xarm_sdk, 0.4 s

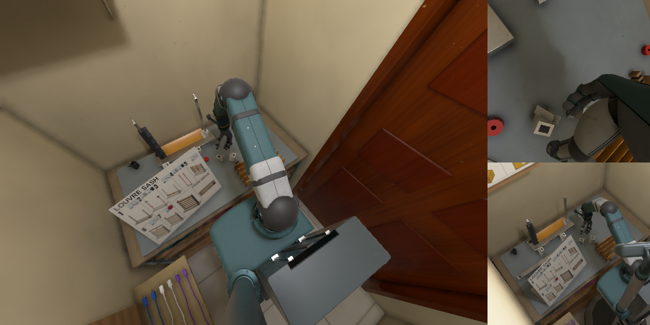R 572 -28 898, -30 60 -74, 8 -76 -65, 52, tips 15 14 124, 23 80 125, 6 81 125. Base. Camera -1 140 1695, 45 -25 -86, -49 -87 0
arm.set_servo_cartesian([571.7, -28.1, 897.7, -138.9, 10.2, 14.9])
arm.set_gripper_position(458)
arm.move_thumb(15.0, 13.5, 123.8)
arm.move_index(23.4, 80.0, 125.0)
arm.move_middle(6.2, 80.6, 125.2)
base.move(0.0, 0.0, 0.0)

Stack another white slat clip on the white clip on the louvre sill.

arm.set_servo_cartesian([576.0, -31.1, 897.6, -148.7, 28.3, -18.7])
arm.move_thumb(14.9, 13.1, 123.9)
arm.move_index(23.4, 80.1, 125.0)
arm.move_middle(6.1, 81.4, 125.2)
